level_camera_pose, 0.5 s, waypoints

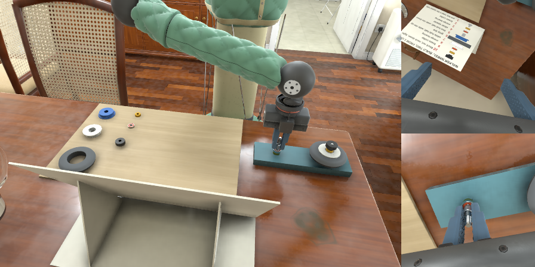R 232 522 583, 0 100 0, 98 0 -17, 12. L 235 66 465, -35 90 -27, 94 33 -12, 110. Camera 578, 1 64 77, 100 -1 0
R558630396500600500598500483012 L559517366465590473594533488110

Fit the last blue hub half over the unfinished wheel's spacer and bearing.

R558631396500600500598500482023
